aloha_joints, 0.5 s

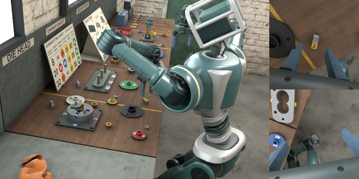R joints 139 67 -127 93 -72 98 -137, 430 -417 180, 0 0 -100, -36 -93 0, 110. L joints 120 24 -111 127 -72 68 -96, 306 58 69, 1 1 -100, -19 -98 -1, 46. Torso joints 327. Base. Camera -447 1123 760, 54 -70 -47, -75 -65 9
[2.101, 0.417, -1.942, 2.215, -1.255, 1.195, -1.684, 0.42, 2.433, 1.166, -2.221, 1.622, -1.252, 1.717, -2.395, 1.00, 0.327, 0.000, 0.000, 0.000]

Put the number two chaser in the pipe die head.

[2.035, 0.379, -2.015, 2.207, -1.353, 1.127, -1.640, 0.25, 2.432, 1.168, -2.222, 1.623, -1.253, 1.715, -2.395, 1.00, 0.328, 0.000, 0.000, 0.000]
